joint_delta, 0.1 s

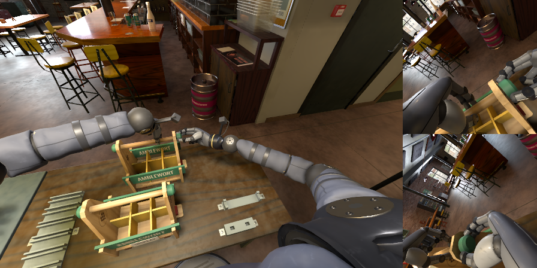R joints 27 46 -47 96 117 -12 36, 579 -108 241, 13 99 0, 95 -13 -30, 28, tips 13 24 124, 24 67 125, 6 67 126, -10 43 55, -22 42 51. L joints 88 17 -98 91 51 -69 76, 594 -17 247, 0 0 -100, -99 14 0, 12, tips 14 -31 124, 23 -57 126, 5 -58 126, -10 -43 56, -22 -42 51. Torso joints 828. Base. Camera 125 -30 721, 65 -26 -72, -37 -93 0

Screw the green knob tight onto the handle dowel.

R611555357514459524697485t505514497i499493498m499494498r500500500l501500500 L500500500501498500501489t503473489i498517494m500513493r500500500l501501501
